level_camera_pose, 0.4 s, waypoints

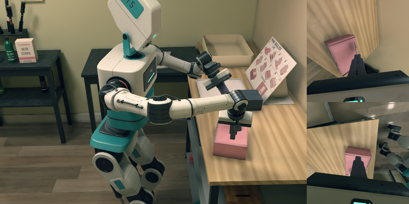R 322 871 1132, 10 93 36, -97 0 26, 0. L 361 840 1341, 52 75 -41, 75 -63 -20, 0. Base. Camera 1031, -1 52 85, 100 3 0
R581718533510593536403500526000 L590710585552575459575437480000 B500500500

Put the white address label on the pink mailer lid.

R580718533510593536403500526000 L588711567551575458575437480000
